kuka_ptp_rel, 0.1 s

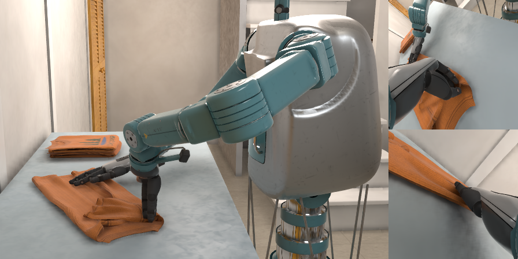R joints 40 31 -64 97 -7 -48 72, 548 -95 739, 30 17 -94, 94 12 32, 29, tips 55 104 74, 26 142 99, 5 153 102. L joints 82 54 -96 109 88 -52 -36, 420 190 799, 0 19 -98, -5 98 19, 10, tips 15 -34 124, 21 -60 125, 4 -60 125. Torso joints 262. Base. Camera 411 1287 1247, -8 -97 -22, -100 8 1

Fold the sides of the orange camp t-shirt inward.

R: PTP_REL {A1 0.04, A2 0.12, A3 -0.03, A4 -0.13, A5 0.07, A6 0.62, A7 -0.06}
R: GRIP(13.7)
L: PTP_REL {A1 -0.01, A2 -0.01, A3 -0.10, A4 0.32, A5 -0.45, A6 0.01, A7 0.79}
L: GRIP(13.4)
L: SET_index({index_x 0.0, index_y 1.8, index_z -0.2})
L: SET_middle({middle_x 0.1, middle_y 1.0, middle_z -0.2})
